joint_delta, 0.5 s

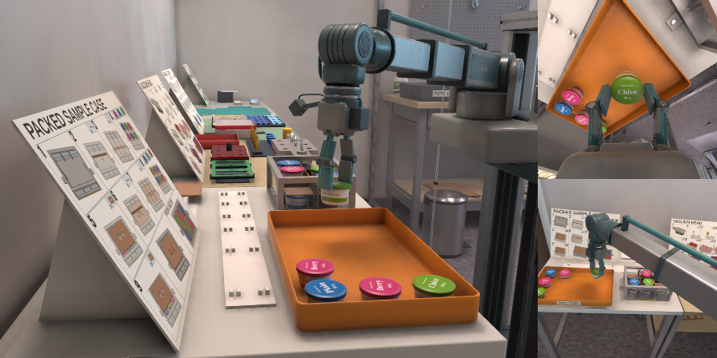R joints -45 95 169 168 0 -90 90, 625 576 117, 6 6 -100, -71 -70 -8, 53. Torso joints 650. Camera 832 1410 328, -11 -97 -24, -99 11 0

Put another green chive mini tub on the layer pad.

R593530450450513537406496
